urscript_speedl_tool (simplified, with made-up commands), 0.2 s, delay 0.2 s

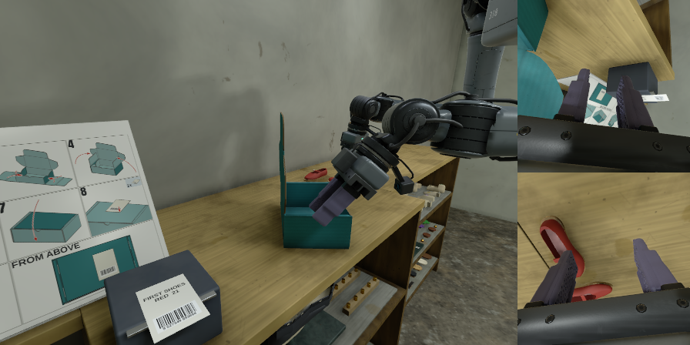R 322 239 918, -13 98 13, -75 -1 -66, 68. L 110 201 437, -64 77 4, -6 0 -100, 34. Base. Camera 349, 0 28 96, 100 1 0

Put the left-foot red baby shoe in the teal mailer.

right: speedl(in_tool([-0.015, -0.046, 0.132, 0.01, -0.03, 0.11]), a=5)
right: rq_move(69)
left: speedl(in_tool([0.000, 0.000, 0.000, 0.00, 0.00, 0.00]), a=5)
left: rq_move(162)
set_base([0.000, 0.000, 0.00])
